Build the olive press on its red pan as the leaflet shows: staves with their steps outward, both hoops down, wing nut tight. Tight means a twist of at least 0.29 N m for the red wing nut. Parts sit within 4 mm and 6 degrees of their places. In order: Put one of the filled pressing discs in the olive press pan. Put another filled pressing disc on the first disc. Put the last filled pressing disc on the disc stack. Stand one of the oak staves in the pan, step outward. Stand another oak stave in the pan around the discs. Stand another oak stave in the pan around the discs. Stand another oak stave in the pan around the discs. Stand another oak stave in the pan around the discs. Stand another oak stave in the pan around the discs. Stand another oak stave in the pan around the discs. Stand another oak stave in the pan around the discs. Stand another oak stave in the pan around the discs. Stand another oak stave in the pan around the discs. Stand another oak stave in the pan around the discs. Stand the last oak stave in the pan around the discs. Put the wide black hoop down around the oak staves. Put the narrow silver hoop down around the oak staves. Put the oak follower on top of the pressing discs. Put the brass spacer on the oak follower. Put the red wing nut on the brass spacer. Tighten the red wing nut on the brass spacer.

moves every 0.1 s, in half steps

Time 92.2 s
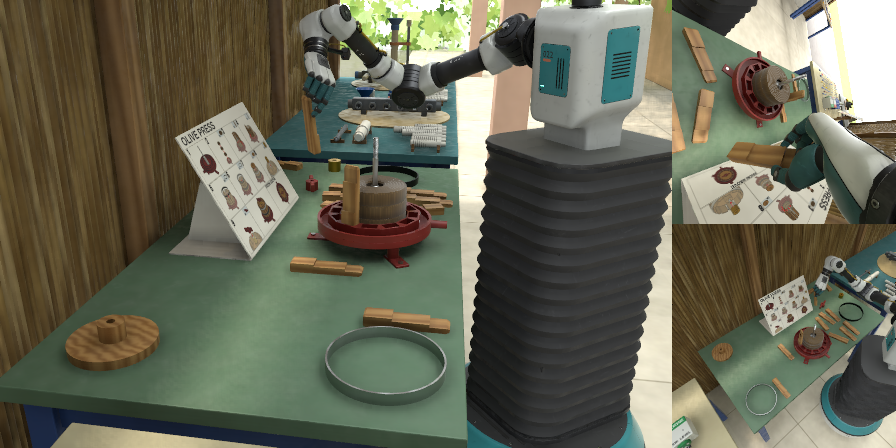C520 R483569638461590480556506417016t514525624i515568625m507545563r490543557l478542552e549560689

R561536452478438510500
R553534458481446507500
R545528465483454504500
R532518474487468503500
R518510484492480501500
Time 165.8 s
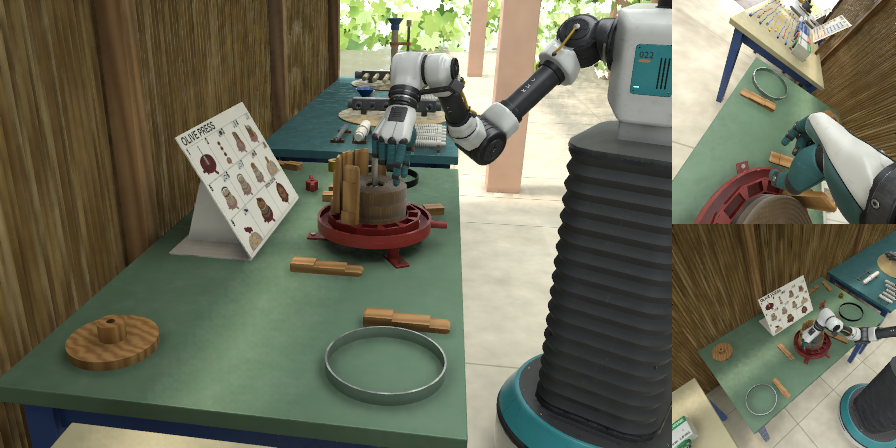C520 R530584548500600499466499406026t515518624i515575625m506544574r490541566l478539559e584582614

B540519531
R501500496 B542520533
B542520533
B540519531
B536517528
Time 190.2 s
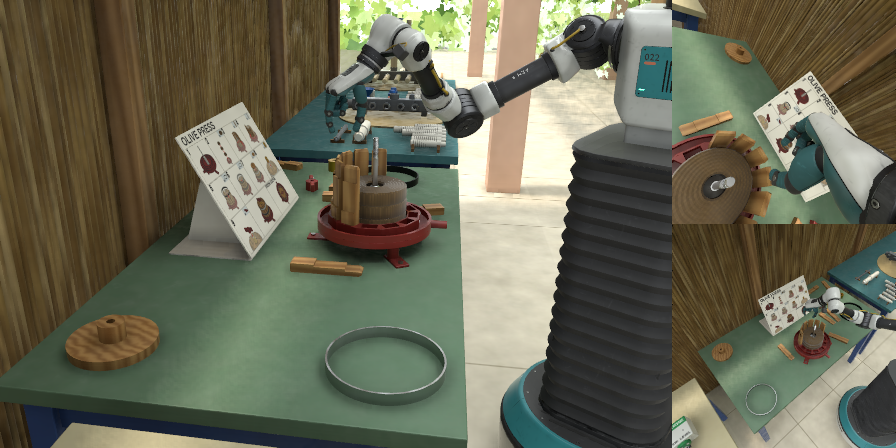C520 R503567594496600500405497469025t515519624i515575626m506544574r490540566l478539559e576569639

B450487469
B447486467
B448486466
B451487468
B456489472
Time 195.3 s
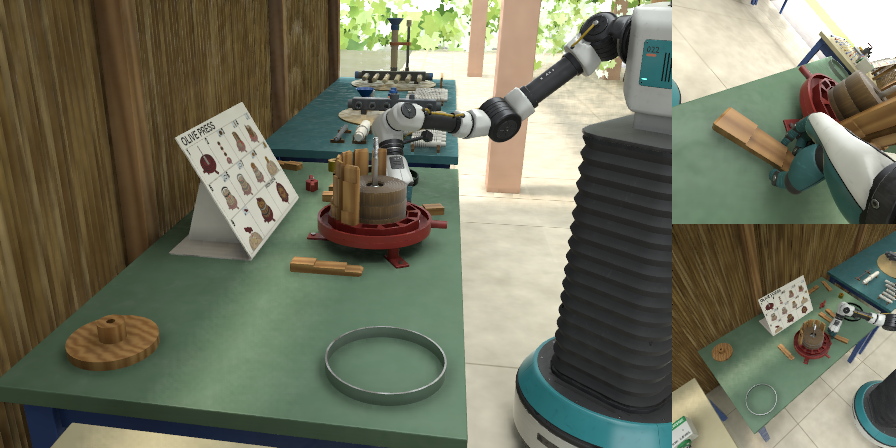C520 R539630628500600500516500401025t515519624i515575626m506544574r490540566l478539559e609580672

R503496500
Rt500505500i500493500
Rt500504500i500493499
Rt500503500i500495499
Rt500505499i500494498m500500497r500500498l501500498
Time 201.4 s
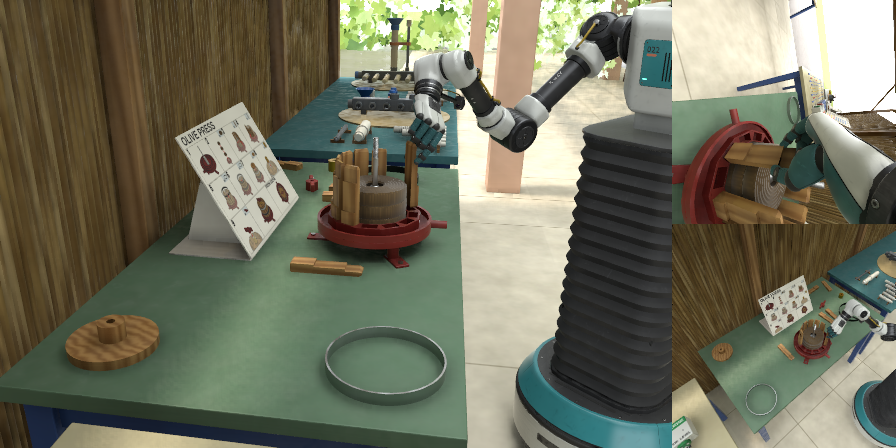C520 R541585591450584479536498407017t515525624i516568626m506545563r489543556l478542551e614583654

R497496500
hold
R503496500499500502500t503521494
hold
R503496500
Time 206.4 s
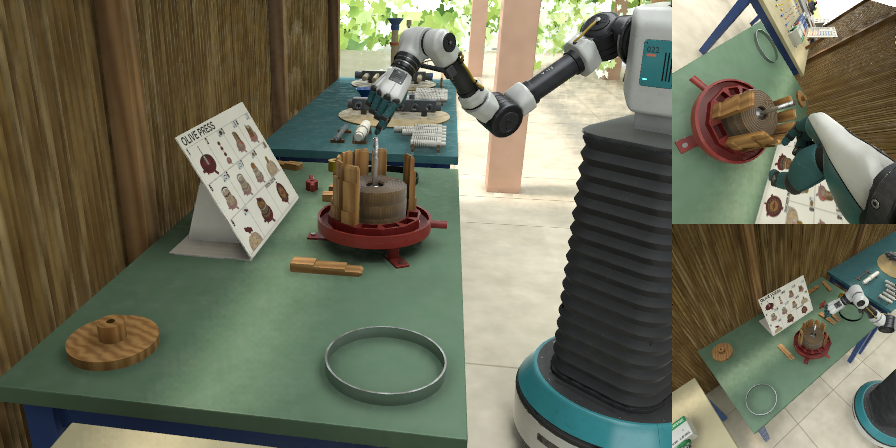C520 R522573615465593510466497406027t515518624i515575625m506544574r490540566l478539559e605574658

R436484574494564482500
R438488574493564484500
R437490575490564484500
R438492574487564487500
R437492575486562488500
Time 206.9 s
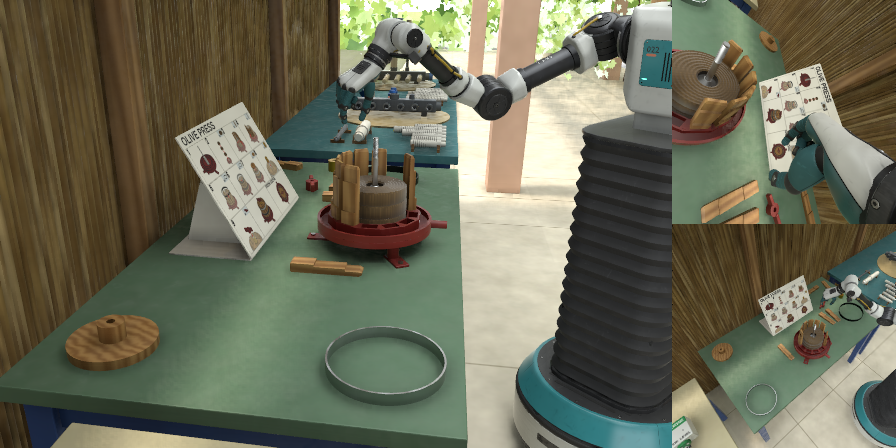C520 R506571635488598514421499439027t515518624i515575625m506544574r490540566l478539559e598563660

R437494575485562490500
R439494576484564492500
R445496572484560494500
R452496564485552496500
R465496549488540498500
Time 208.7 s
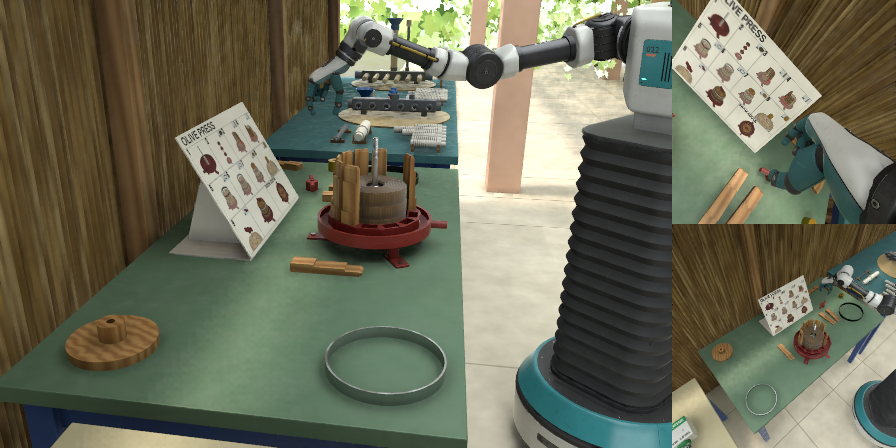C520 R489571655500600500400500494027t515518624i515575625m506544574r490540566l478539559e591543660

B506496496
B514492493
B521488489
B528483485
B533479481
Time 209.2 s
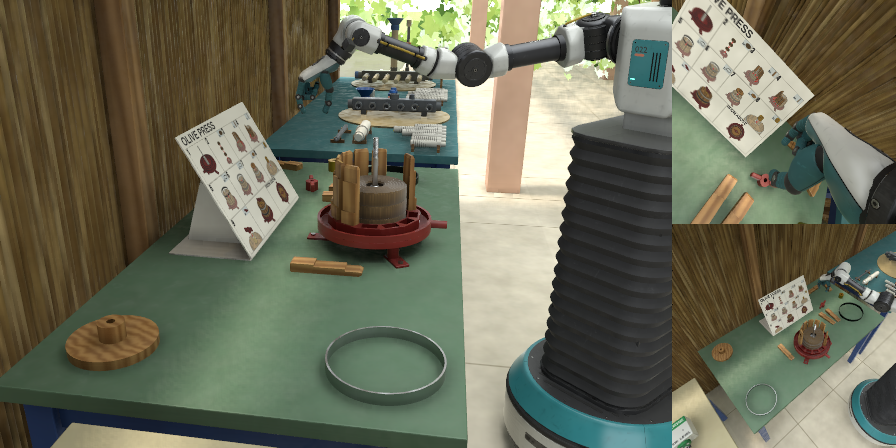C520 R480571661500600500400500497027t515518624i515575625m506544574r490540566l478539559e582543663

B538476479
B541475477
B543473476
B544473475
B544473476
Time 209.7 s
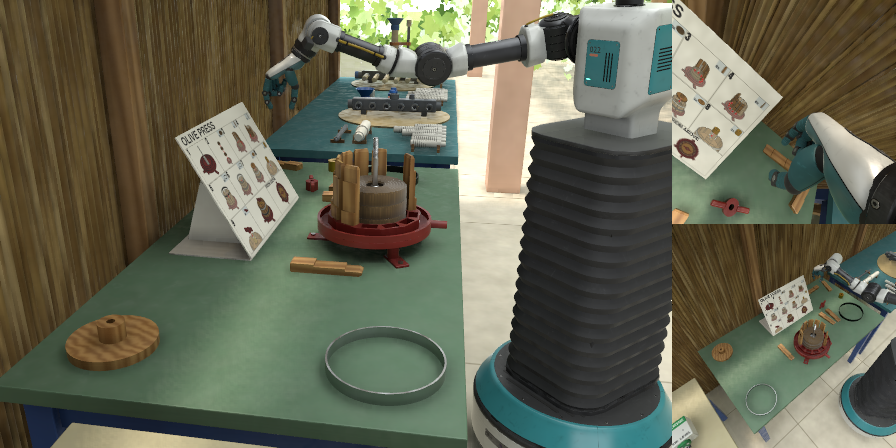C520 R456571678500600500400500506027t515518624i515575625m506544574r490540566l478539559e558543671

B542474477
B538476478
B534479481
B529482484
B523486487
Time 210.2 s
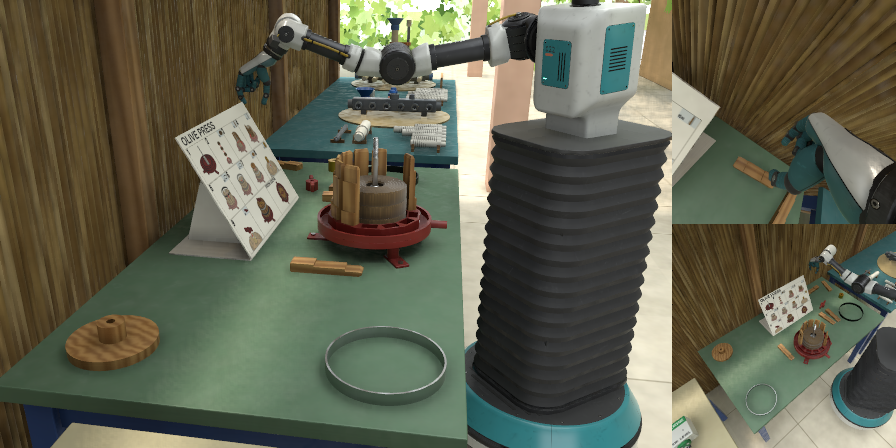C520 R437571695500600500401500513027t515518624i515575625m506544574r490540566l478539559e538544680

B515491491
B508495496
hold
hold
hold
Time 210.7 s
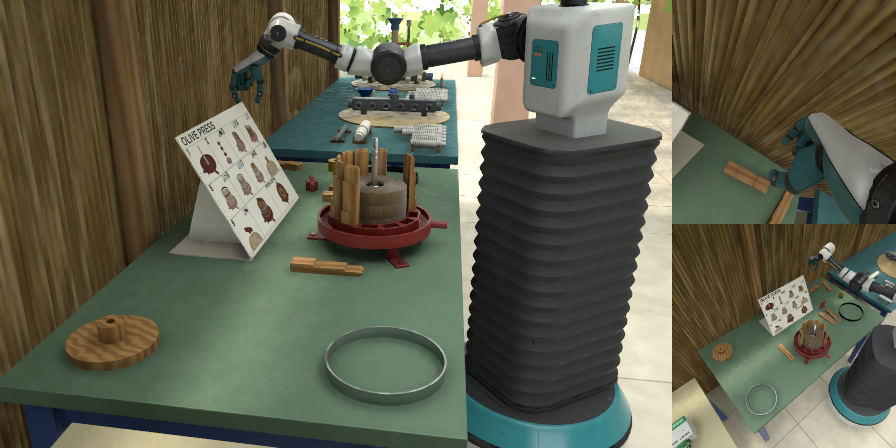C520 R433571699500600500401500515027t515518624i515575625m506544574r490540566l478539559e534544682

hold
hold
hold
hold
hold
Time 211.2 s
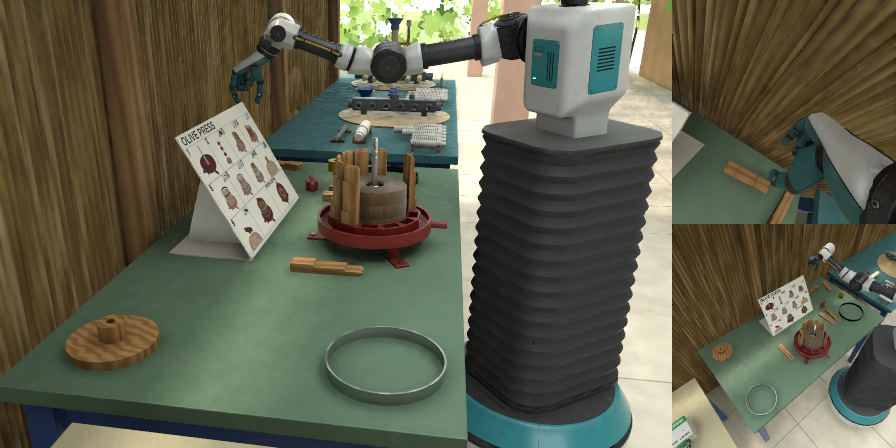C520 R433571699500600500401500515027t515518624i515575625m506544574r490540566l478539559e534543682

hold
hold
hold
R504502498
R504516498e497518500
R504536498e496542502
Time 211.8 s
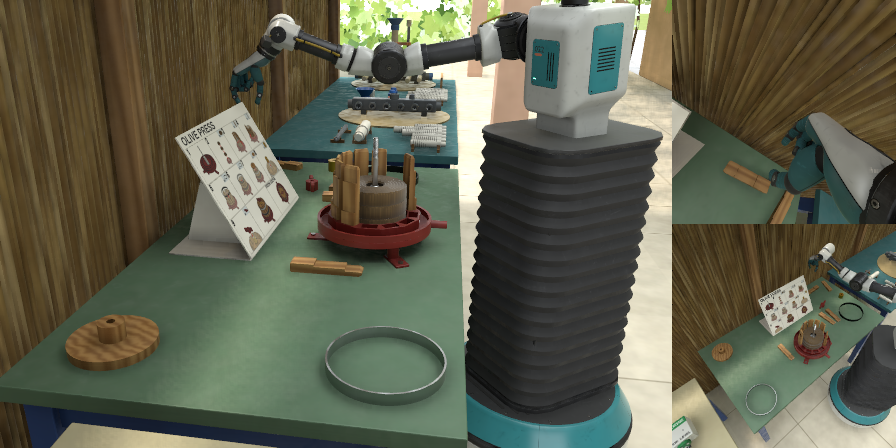C520 R433572699500600500401500515027t515518624i515575625m506544574r490540566l478539559e534544682

R504552498501500498500e495560503
R503550500e493562505
R504546498e493562505
R506540499e495560506
R506536499e493556505
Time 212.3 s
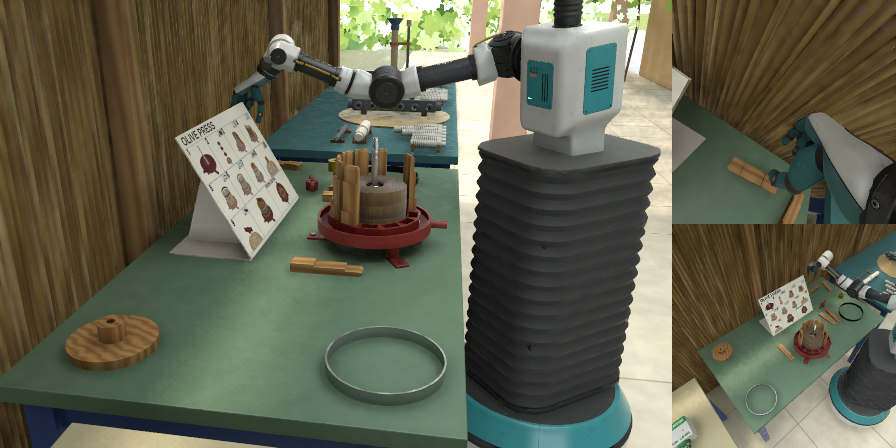C520 R433586698501600501401501515027t515518624i515575625m506544574r490540566l478539559e533561683

R506534499e492554506
R504532498e492554506
R506522499e491550505
R506504499499500502500e491532505
hold
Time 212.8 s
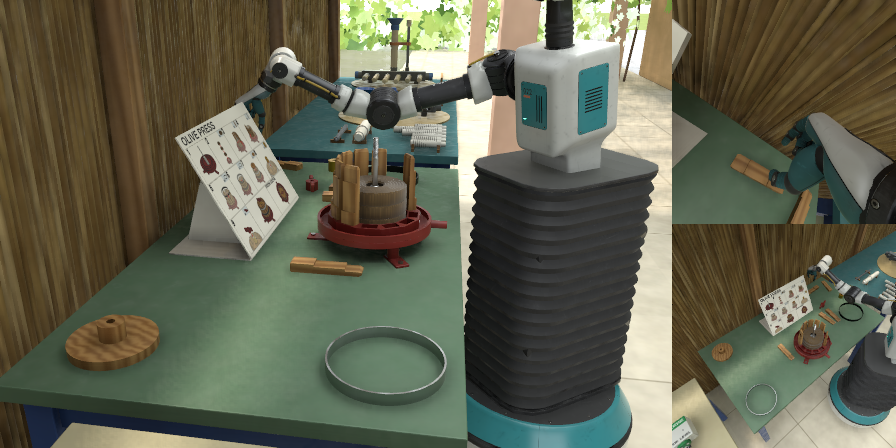C520 R433594698501600500401501515027t515518624i515575625m506544574r490540566l478539559e531575685

hold
R506496499
hold
hold
R503514497
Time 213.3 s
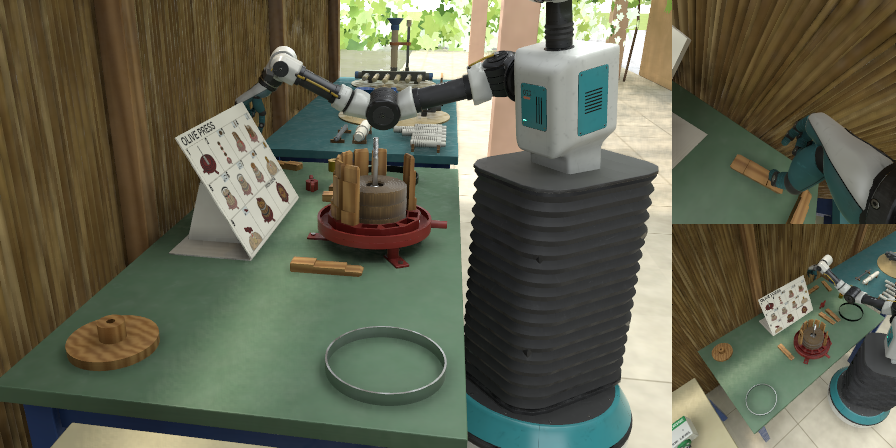C520 R433593699500600500401500515027t515518624i515575625m506544574r490540566l478539559e531575685

R505532497
R505554497
R507564498
R507558498
R505542497
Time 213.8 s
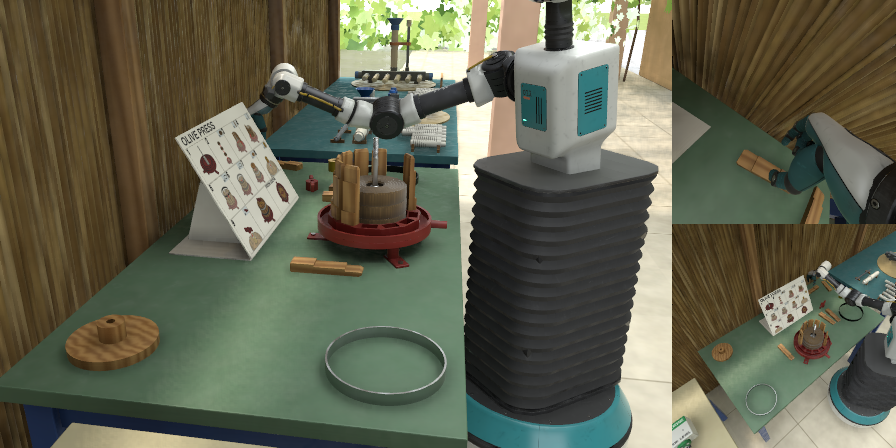C520 R434606698501600500401501515027t515518624i515575625m506544574r490540566l478539559e534582686

R505522497
R505510497
hold
R503498500
hold
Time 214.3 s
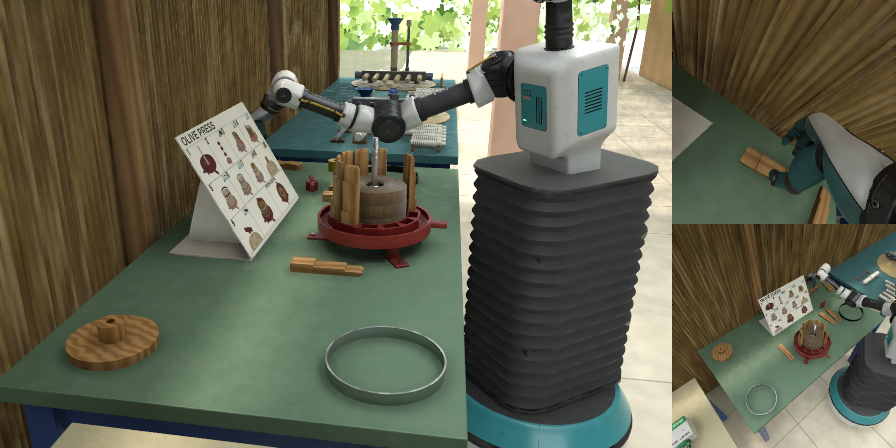C520 R434610698500600500401500515027t515518624i515575625m506544574r490540566l478539559e535584687

hold
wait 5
R501514498
R501536498
R504556498
R503560500
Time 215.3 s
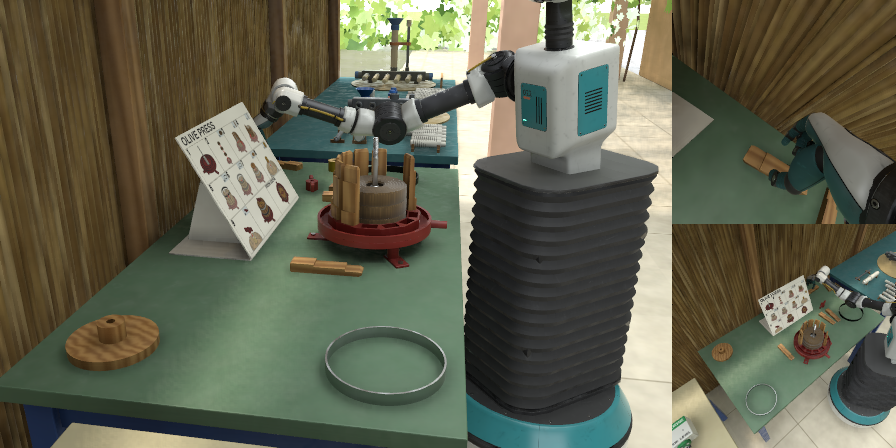C520 R434617698500600500401500515027t515518624i515575625m506544574r490540566l478539559e536586686

R503554500
R503544500
R504534498
R504526498502500501500
R504514498
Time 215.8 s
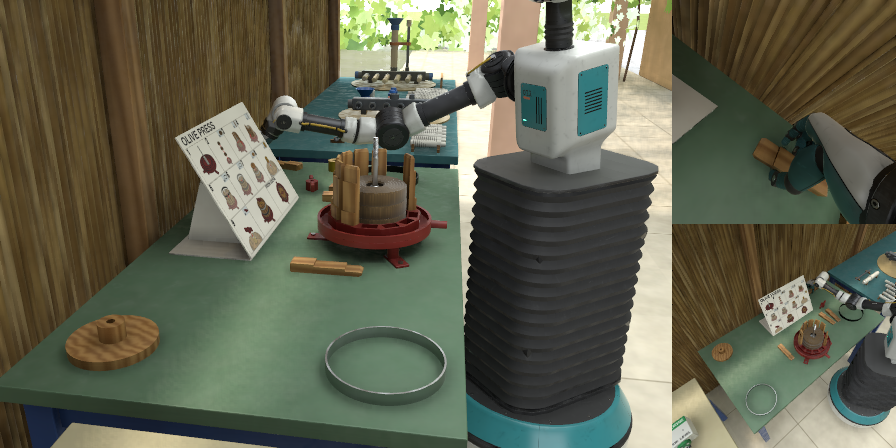C520 R434629698500600500401500515027t515518624i515575625m506544574r490540566l478539559e537590686

hold
hold
Rt500505500i500496500
hold
Rt500505500
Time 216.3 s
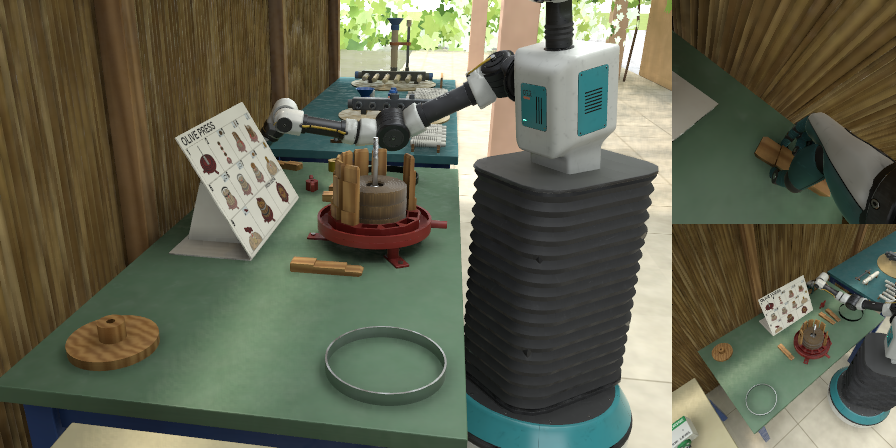C520 R434630698500600500401500515021t515522624i515572625m506544574r490540566l478539559e538590685

Rt500504500i500497500
Rt500504500i500497500
Rt500504500
Rt500502499i500499500
Rt500504499i500496500m500500497r500501498l501501498
Ri500496499r500500497
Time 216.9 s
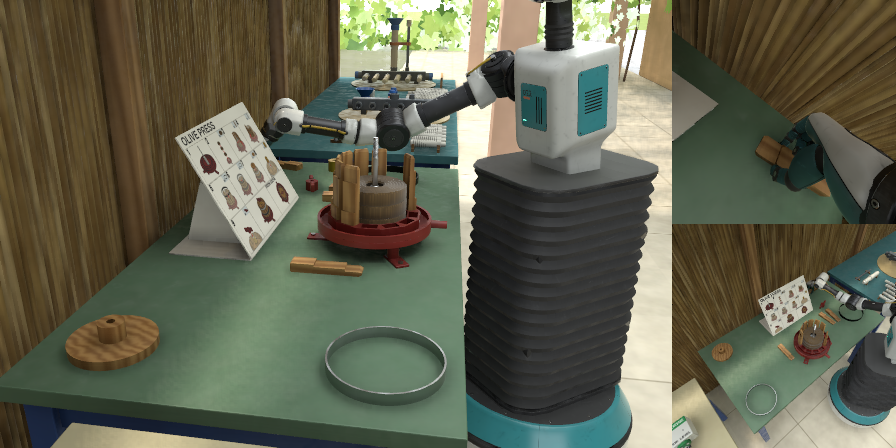C520 R434630698500600500401500515018t515525624i515571625m506544573r490541565l479539558e538590685

Rt500505499i500495499m500500497l501500497
Rm500500497r500500497l500500498
Rm500500497l500500498
Rm500500497r500501498l500501498
Rr500501498
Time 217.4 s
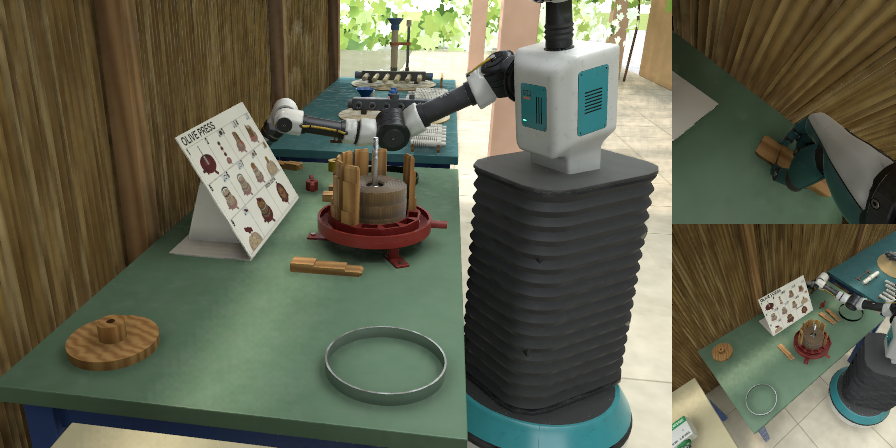C520 R434630698500600500401500515017t515525624i515570625m507544568r490541561l479540555e538590685

R506484499
R508466499
R514448499
R524434496497500500500
R535428495
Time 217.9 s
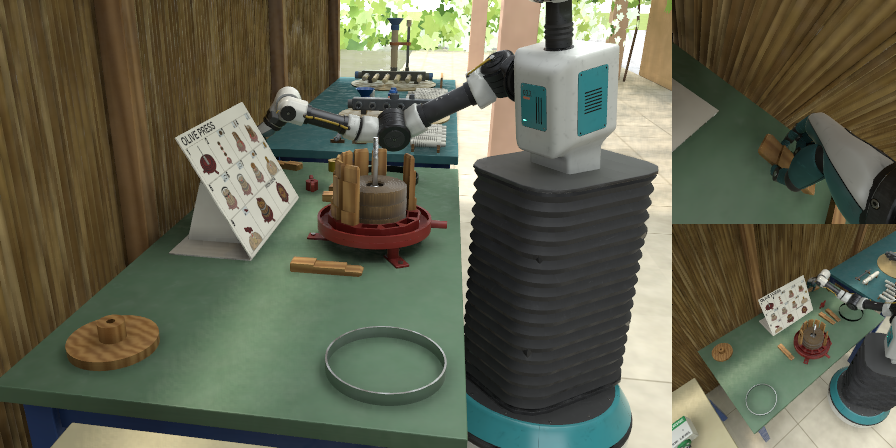C520 R437620697500600500401500515017t515525624i515570625m507544567r490541560l479540554e539591688

R542430493
R549436491
R553438492
R552446494497500500500
R545456493494500501500
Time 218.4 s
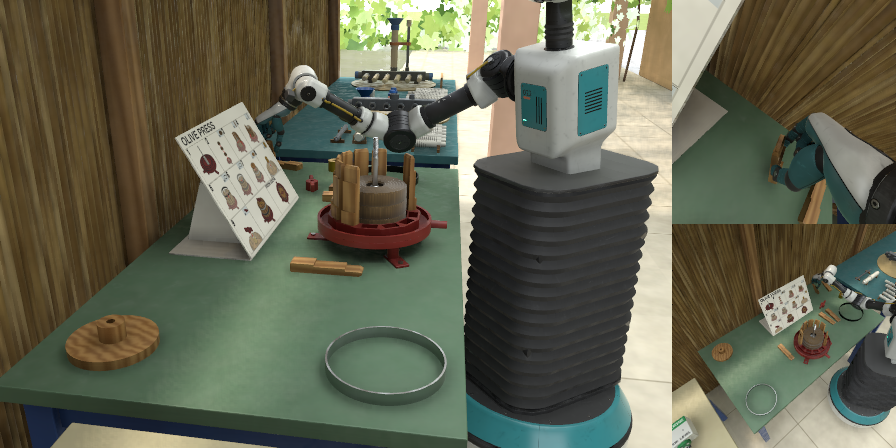C520 R448605696499600499401499515017t515525624i515570625m507544567r490541560l479540554e544594698

R532472496487500500500
R517484501479500500500
R507494504475500502500
R505494504475500502500
R503496503482500503500
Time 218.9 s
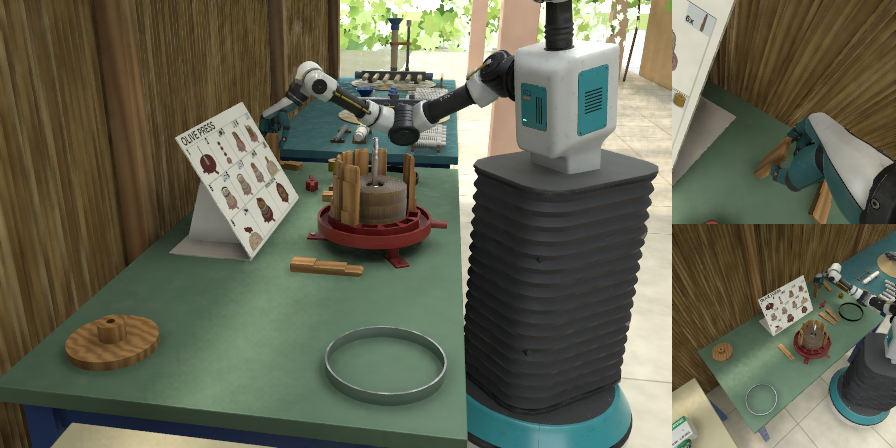C520 R451603695497598481401500515017t515525624i515570625m507544567r490541560l479540554e548592710

R502494501490500502500
R501496498496500502500
hold
hold
hold
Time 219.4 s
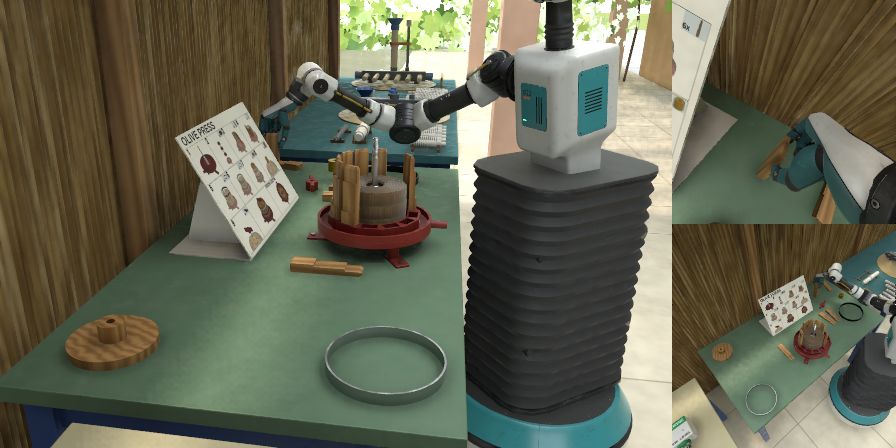C520 R451603695496598478401500515017t515525624i515570625m507544567r490541560l479540554e550591712

R504494501t500506499i501493499
R504494501502500501500t500510498i501489498m500500498r500501498l500500499
R504500501t500511498m500500497l500501498
R503506500t500508498i501492498m500500498r500500498
R503506500t501503500i501498500m500500501r500499501l500500501
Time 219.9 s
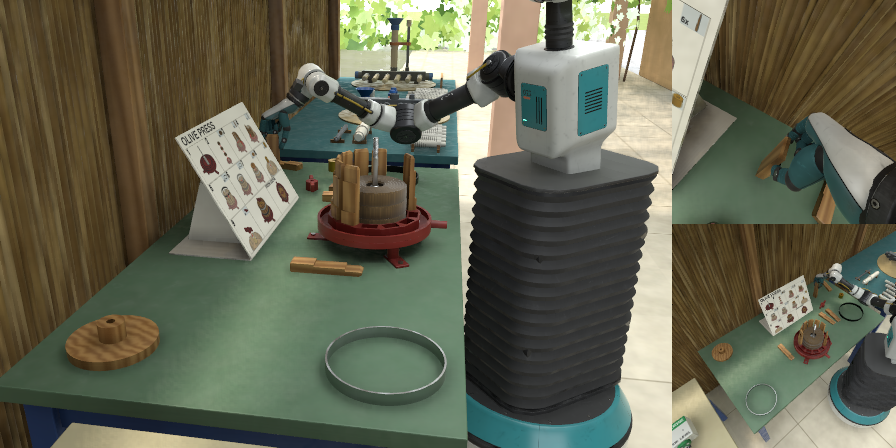C520 R451604696496598479401499515017t515525624i515569625m507544565r490542558l478541553e550592713

Rt500499500i500502500m500500502
Rt500497500i500504500m500500502
Rt500496500i500505500
Ri500503500
Rt500497500i500501500m500500501r500500501
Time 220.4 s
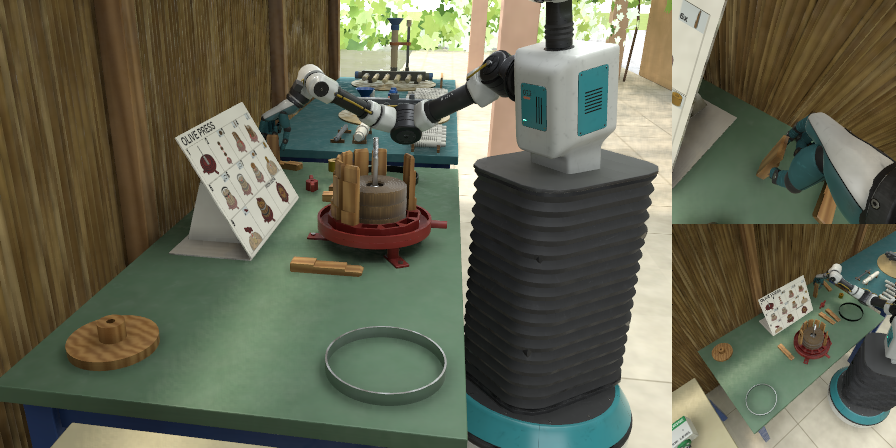C520 R451605696496598479401499515024t515521624i515575625m507544567r490541560l478541554e550592713

Rm500500504r500500502l501499503
R504492498t500494500i500504500m500500505r500501503l501498503
R501480493503500500500m500500505r500501503
R500468487507500498500i500504500r500500502l500500502
R500468484510492498500r500500502l500500502
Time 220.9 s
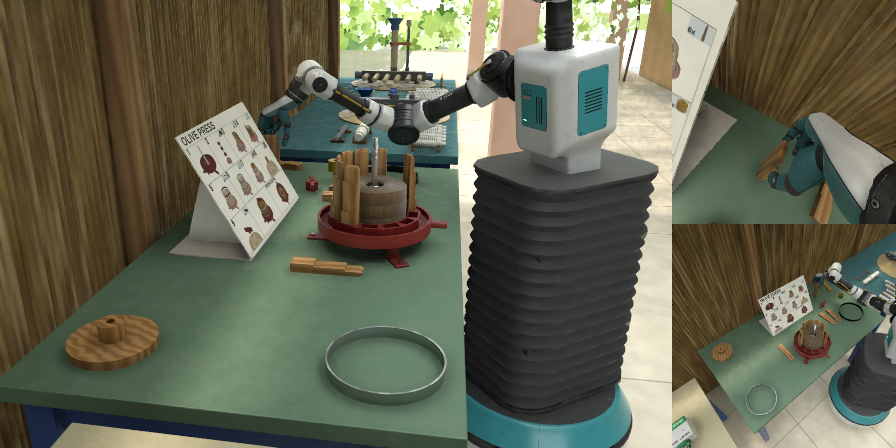C520 R451601694497598482401500515031t515515624i515579625m507544573r490541564l479539558e548592710

R502478488511482499500m500500501
R502488494514466499500r500499501
R503494497516454500500r500499501
R503494497519446503500
R503496497519442505500r500499501
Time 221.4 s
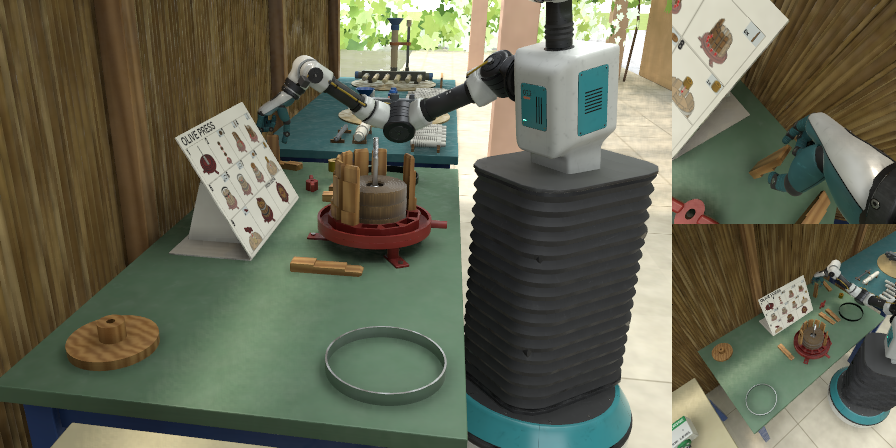C520 R451599693501600495402500479032t515514624i515579625m507544574r490540565l478539559e545589707

R504496495519440505500
R504496495518440507500t500506500i500494500r500500501
R505494497517440511500t500512500i500488500
R507496498515440513500t500512500i500488500
R507496498515440513500t500501500i500498500
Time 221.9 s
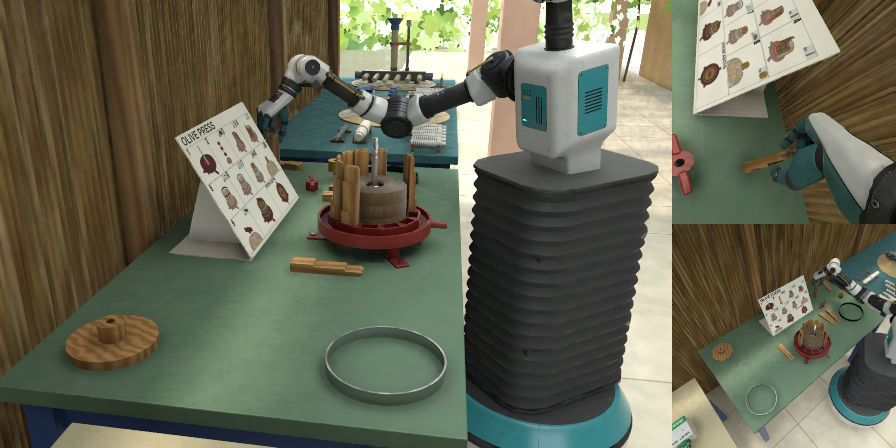C520 R451599693491599509426500432015t515525624i515568625m507544574r490540566l478539559e543586708

R507496498514438514500t501506499i501494499m500500499r500500498l500500499
R507496498511438517500t501500500i500499500m499500500r500500499l500500501
R507496501510440519500t501505499i501494499m500500499l501500500
R507496501509444518500t500502500i500499500m500500501r500500501l501500501
R507496501506450515500i500498500
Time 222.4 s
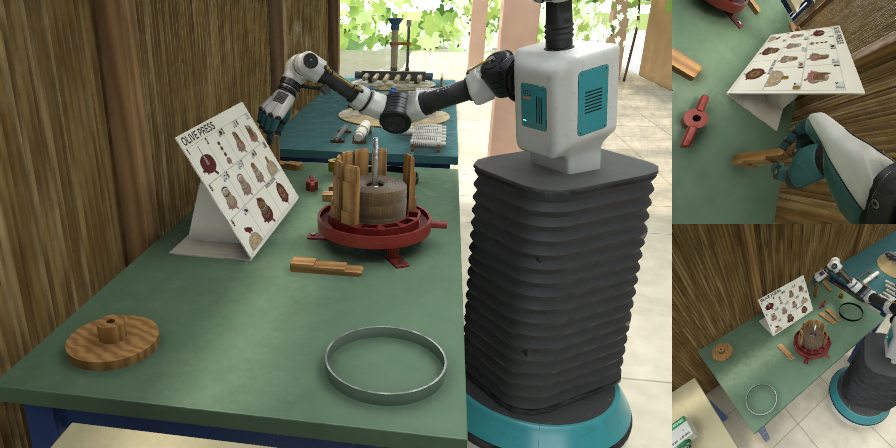C520 R451599693472595509470500405011t516528624i516565625m506544574r490540566l479539560e543583710

R506498499503462513500i499501501
R504496498501476508500t500502500i500498500m500500499l500500499
Rt500503500i500497500m499500500l499500500
Rt499504500i500495500m500500501l500501500
R503498500500500500500m500500501l500500501
